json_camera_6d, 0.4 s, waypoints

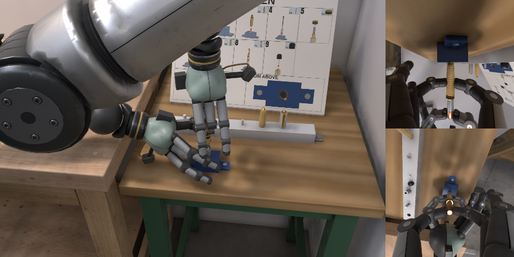R 30 -6 776, 5 78 62, 16 60 -78, 6, tips 0 -13 129, 23 79 145, 0 11 131, -23 77 145. L 37 37 809, 94 27 20, 3 -68 74, 8, tips 0 15 129, 23 -77 145, 0 -11 130, -23 -77 145. Base. Camera 1405, -4 -79 -61
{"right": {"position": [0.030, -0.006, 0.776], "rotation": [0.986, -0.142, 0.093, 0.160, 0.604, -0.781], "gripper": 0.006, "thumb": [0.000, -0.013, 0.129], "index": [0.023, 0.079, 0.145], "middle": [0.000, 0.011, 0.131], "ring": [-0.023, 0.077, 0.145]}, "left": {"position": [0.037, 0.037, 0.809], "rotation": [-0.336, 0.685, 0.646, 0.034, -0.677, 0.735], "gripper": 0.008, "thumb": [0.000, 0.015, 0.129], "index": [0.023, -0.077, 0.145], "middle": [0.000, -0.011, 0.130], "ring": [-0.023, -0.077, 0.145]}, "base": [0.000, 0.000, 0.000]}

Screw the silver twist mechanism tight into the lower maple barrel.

{"right": {"position": [0.030, -0.006, 0.776], "rotation": [0.986, -0.140, 0.091, 0.158, 0.606, -0.780], "gripper": 0.010, "thumb": [0.000, -0.015, 0.129], "index": [0.023, 0.079, 0.145], "middle": [0.000, 0.013, 0.131], "ring": [-0.023, 0.078, 0.145]}, "left": {"position": [0.037, 0.036, 0.810], "rotation": [-0.337, 0.683, 0.648, 0.030, -0.680, 0.732], "gripper": 0.000, "thumb": [0.000, -0.001, 0.118], "index": [0.023, -0.077, 0.145], "middle": [0.000, 0.018, 0.105], "ring": [-0.023, -0.077, 0.145]}, "base": [0.000, 0.000, 0.000]}
